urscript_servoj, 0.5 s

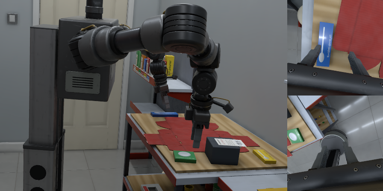R joints 115 48 -123 127 -60 8 -14, 427 -276 194, 0 17 -99, 0 -99 -17, 40. L joints 96 88 -117 112 -55 -15 -62, 399 564 89, 30 3 -95, 15 -99 1, 73. Torso joints 808. Base. Camera 216 -1409 599, 3 97 -23, 100 -1 8
servoj([2.0091, 0.8309, -2.1459, 2.2133, -1.0388, 0.1337, -0.2382]) # right
rq_move(162) # right
servoj([1.6699, 1.5349, -2.0359, 1.9493, -0.9539, -0.2698, -1.0819]) # left
rq_move(85) # left
set_torso([0.808])
set_base([0.000, 0.000, 0.0000])

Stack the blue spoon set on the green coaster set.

servoj([2.0093, 0.8290, -2.1455, 2.2139, -1.0392, 0.1333, -0.2358]) # right
servoj([1.6643, 1.5547, -2.0143, 1.8831, -0.9762, -0.2577, -1.0555]) # left
rq_move(90) # left
set_base([0.000, 0.000, -0.0003])
